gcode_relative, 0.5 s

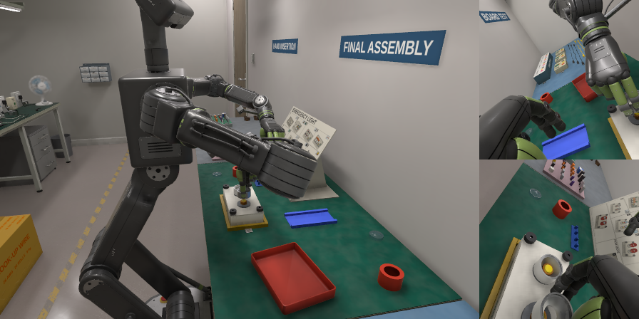R 263 -41 104, 0 0 -100, 28 96 0, 39, tips 15 18 124, 24 73 126, 6 72 125, -10 43 56, -22 42 51. L 384 88 185, -8 -35 -93, -13 93 -34, 57, tips 15 -11 125, 24 -83 125, 6 -83 125, -10 -40 66, -21 -39 60. Base. Camera 93 -901 564, 17 92 -37, 98 -18 -1

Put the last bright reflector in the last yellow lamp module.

T1 G91 G1 X0.0 Y1.0 Z-13.1 A-0.3 B0.0 C0.0 S24.7
T2 G91 G1 X0.0 Y0.0 Z0.0 A0.0 B0.0 C0.0 S56.9
